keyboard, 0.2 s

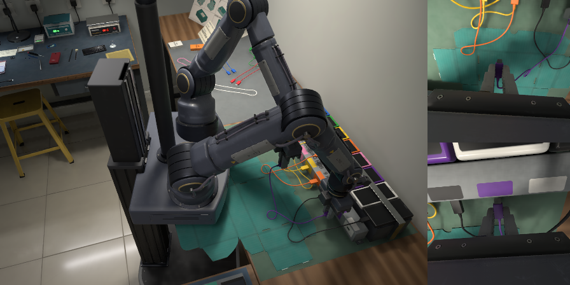R 362 960 621, 0 100 0, 29 0 -96, 15. L 217 852 746, 0 100 0, 28 0 -96, 12. Base. Camera 998, -1 71 70, 100 2 0

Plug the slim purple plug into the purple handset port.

R> d7 w3 x15 L> x12
